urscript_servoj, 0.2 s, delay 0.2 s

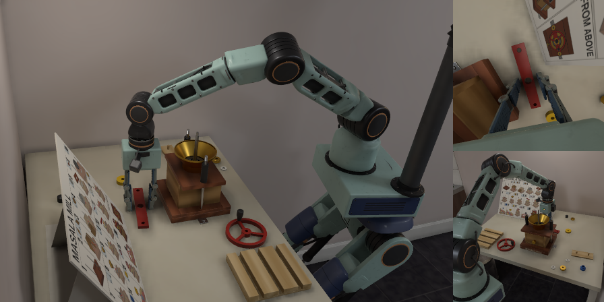R joints -21 54 -29 74 27 58 -108, 635 44 24, 0 0 -100, 100 10 0, 44. Torso joints 304. Camera 648 1057 783, -19 -85 -50, -98 16 11
servoj([-0.3604, 0.9508, -0.4979, 1.2949, 0.4753, 1.0131, -1.8811])
rq_move(174)
set_torso([0.304])

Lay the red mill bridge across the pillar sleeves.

servoj([-0.3610, 0.9510, -0.4991, 1.2967, 0.4773, 1.0109, -1.8740])
rq_move(225)
